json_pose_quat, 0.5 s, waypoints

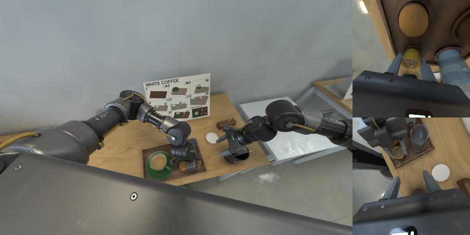R 377 -155 1007, -7 41 -91, 98 17 0, 60. L 317 -61 901, 10 -41 -91, 97 22 0, 47. Base. Head 11 54. Camera 122 14 1566, 57 12 -81, 20 -98 0
{"right": {"position": [0.377, -0.155, 1.007], "rotation": [0.163, -0.628, -0.749, -0.136], "gripper": 0.060}, "left": {"position": [0.317, -0.061, 0.901], "rotation": [0.168, 0.609, 0.764, -0.131], "gripper": 0.047}, "base": [0.000, 0.000, 0.000], "head": [0.199, 0.949]}

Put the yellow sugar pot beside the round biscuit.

{"left": {"position": [0.317, -0.061, 0.894], "rotation": [0.169, 0.609, 0.764, -0.132], "gripper": 0.059}, "head": [0.198, 0.949]}
